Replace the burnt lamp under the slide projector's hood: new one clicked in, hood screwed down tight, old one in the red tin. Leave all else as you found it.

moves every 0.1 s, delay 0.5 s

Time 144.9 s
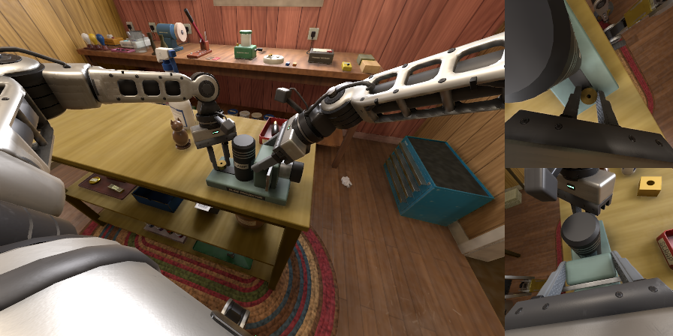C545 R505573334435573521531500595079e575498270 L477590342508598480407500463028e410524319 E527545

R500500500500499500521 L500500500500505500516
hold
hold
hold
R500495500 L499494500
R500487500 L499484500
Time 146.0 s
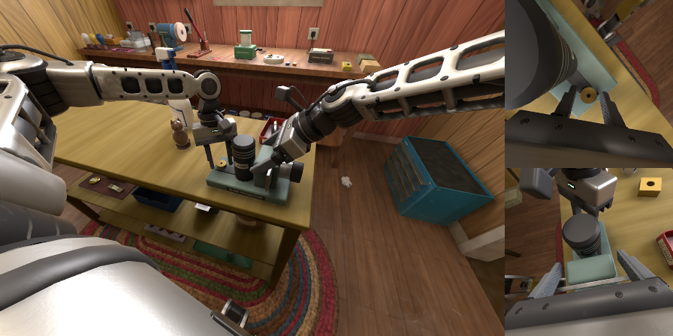C545 R505571334435573521531500595100e575496269 L477586342506598480405500470044e410524319 E527545

R518483495 L482475506
R510490497 L489485504
R504496499
hold
L500501500
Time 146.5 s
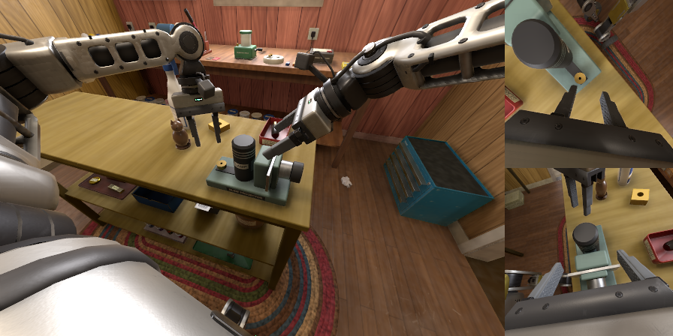C545 R514556331435573521531500595100e580487261 L468566345507598480405501470044e405520315 E527545

hold
hold
hold
hold
hold
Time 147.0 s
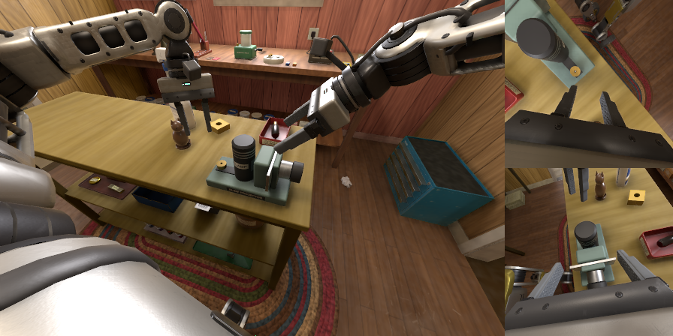C545 R517553330435573521531500595100e582486259 L465562346507598480405500470044e404519314 E527545

hold
hold
hold
hold
hold
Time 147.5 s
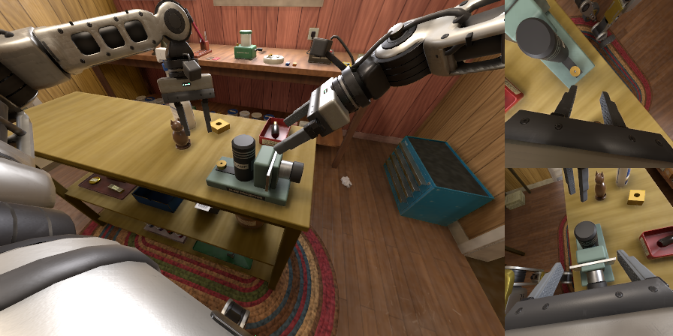C545 R517554330435573521531500595100e582486259 L465562346507598480405500470044e405519314 E527545

done
